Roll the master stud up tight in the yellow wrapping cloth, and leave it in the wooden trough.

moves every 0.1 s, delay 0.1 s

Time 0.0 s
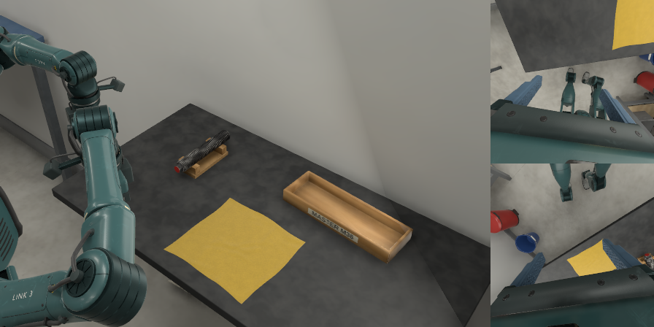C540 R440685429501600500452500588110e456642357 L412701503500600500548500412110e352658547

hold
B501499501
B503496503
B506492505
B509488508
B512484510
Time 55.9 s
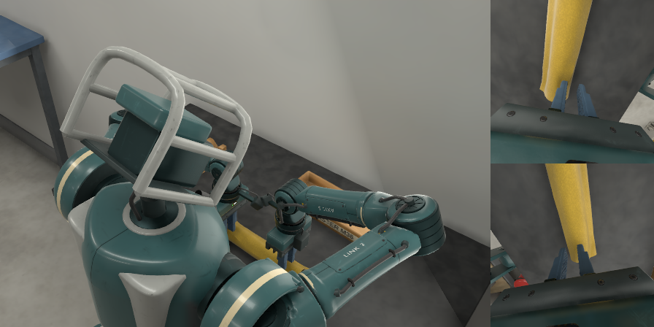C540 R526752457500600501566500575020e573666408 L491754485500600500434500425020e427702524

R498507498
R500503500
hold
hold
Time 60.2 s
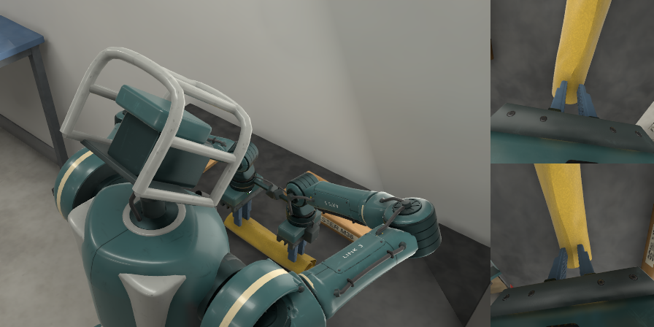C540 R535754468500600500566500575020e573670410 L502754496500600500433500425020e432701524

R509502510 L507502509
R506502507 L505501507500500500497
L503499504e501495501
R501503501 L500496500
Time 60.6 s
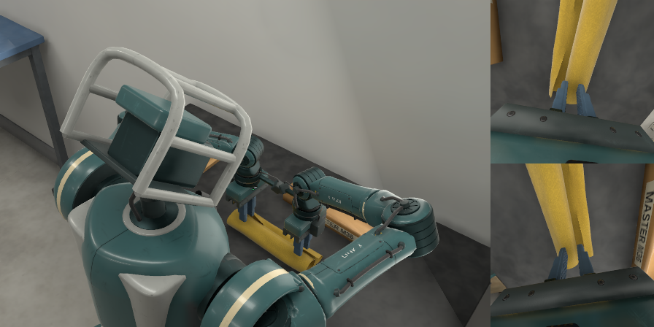C540 R538753471500600500566500575020e573670410 L504753499500600500433500426018e433700524

R500503500 L494495494
L489495488
L487498486
L488502487500499500503
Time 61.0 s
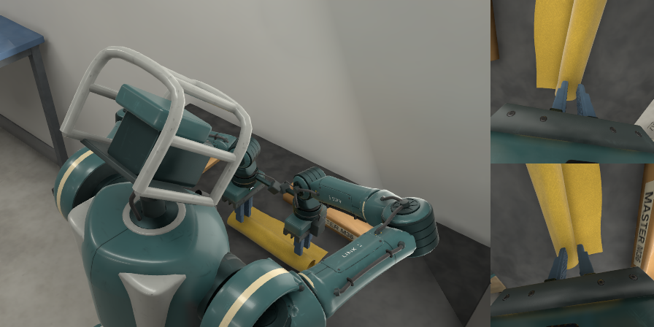C540 R538753471500600500566500575020e573670410 L500752494500600500433500425018e431700525

L492507491
L497509496
R500500500 L499507499
R498496498
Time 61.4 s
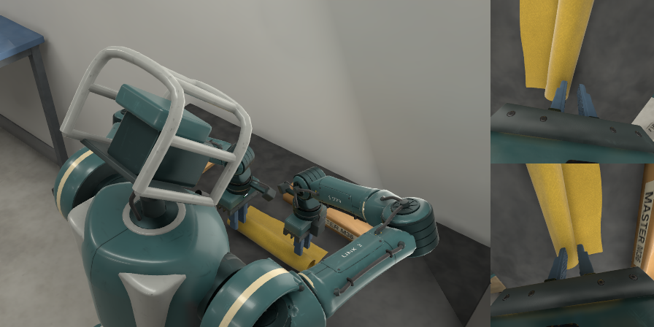C540 R538753471500600500566500575020e573670410 L498754492500600500434500425020e430701524

R494494493
R490495488
R488498486
R488501487
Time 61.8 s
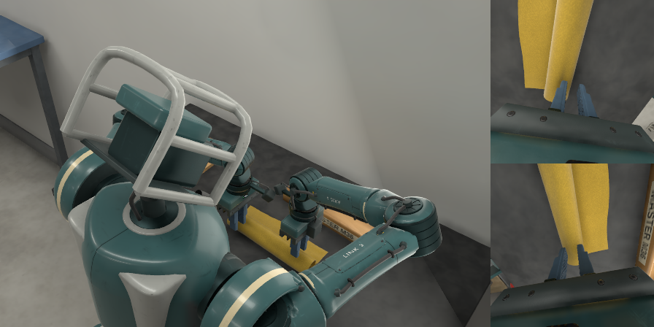C540 R534751466500600500566500575020e573668409 L498754492500600500434500425020e430701524

R492506491
R496509496
R499507499
R500503500
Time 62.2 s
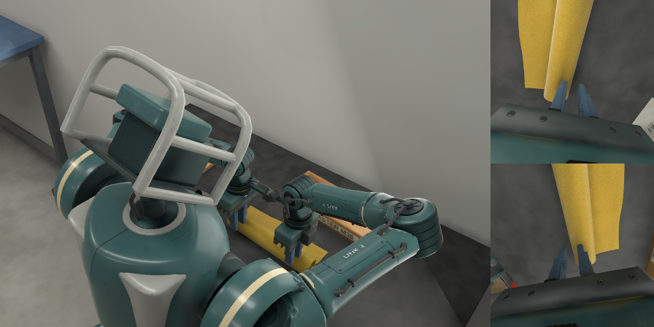C540 R532753464500600500566500575020e573669409 L498754492500600500434500425021e430701524

hold
hold
hold
hold
L501501501
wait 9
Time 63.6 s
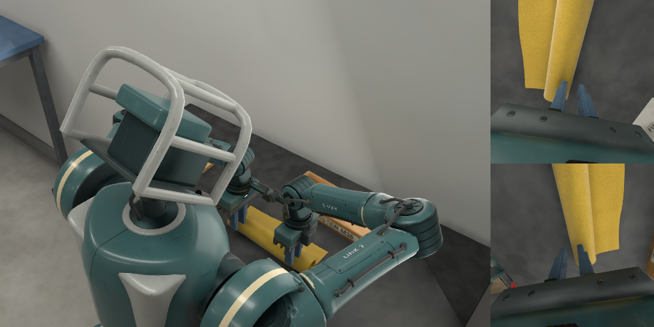C540 R532754464500600500566500575019e573669409 L498754492500600500434500425020e430701524

hold
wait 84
R503502503 L502501503
R505502506 L505500506
R509503510 L509501511
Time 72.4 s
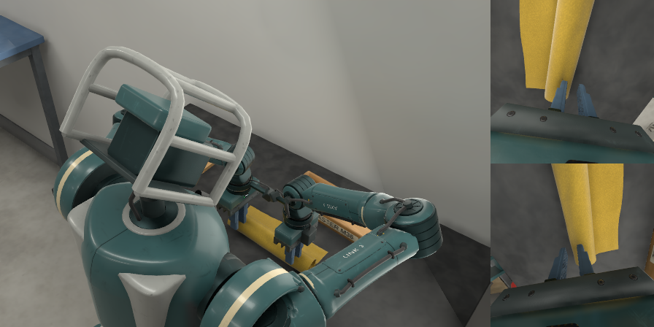C540 R533753465500600500566500575019e573669409 L499754493501600500434500425020e430701524

R512504514 L512502514
R515505517e496504507 L514505517
R516506518 L515507518
R515505517 L514506518
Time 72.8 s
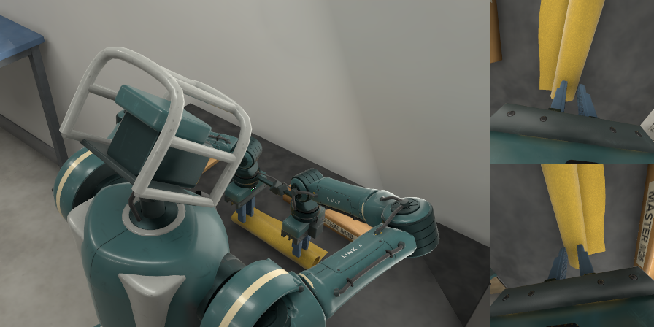C540 R538753470500600501566499575020e573670410 L504753499501600500434501425020e432700524

R513504515 L513505516
R510502511 L509505512
R507501507 L505502507
R504502504 L502498503
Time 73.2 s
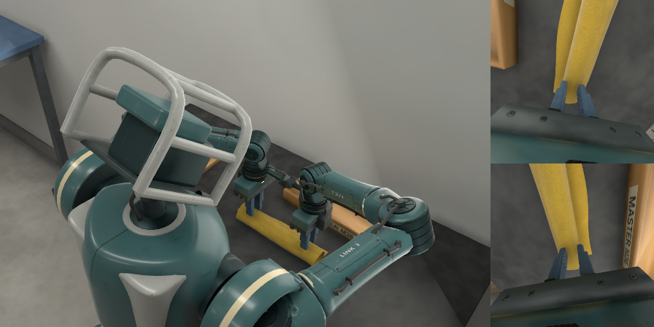C540 R543753476499600500566500575020e571672412 L509754505500600500434500425021e436700524

L500495500500500500497
L496494495
L492495492
L491498490
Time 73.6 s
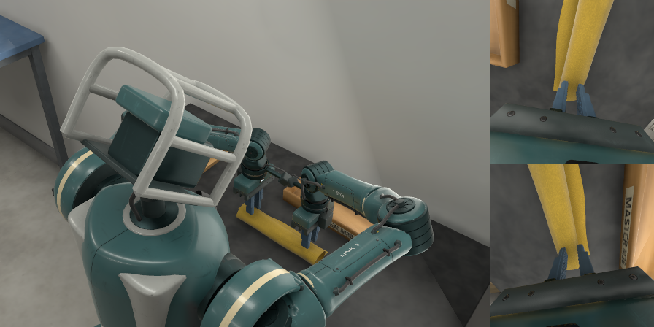C540 R543753476499600500566500575020e571672412 L508752503501600500434500425018e436700524

L492502490
L494506493
R501502500 L497509497500501501503
R500499500 L499507500
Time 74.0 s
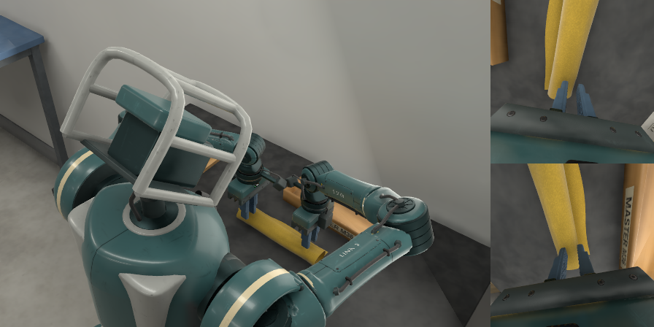C540 R543753476499600500566500575020e571672412 L505754500500600500434500425018e434701524

R499496499 L500503500500500500500
R496494496
R492495492
R491498489
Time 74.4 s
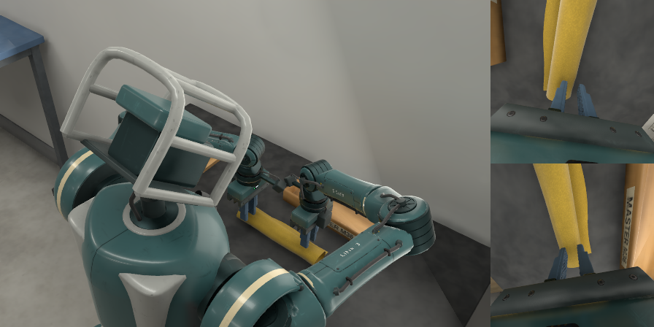C540 R541751474500600500566500575020e572670411 L505754500500600500434500425020e433701524

R491502489
R494506493
R497509497
R499507500
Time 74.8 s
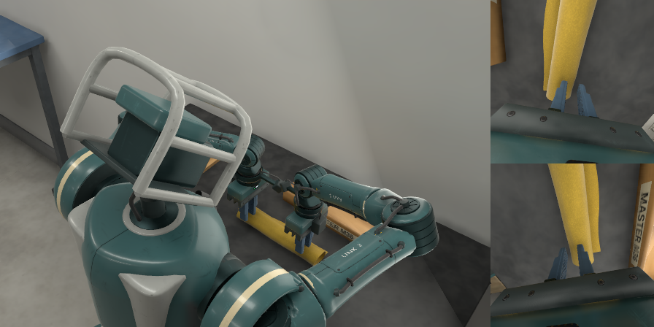C540 R539753471500600500566500575020e572671410 L505754500500600500434500425020e433701524

hold
R500504500
hold
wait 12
R502504502 L503504503
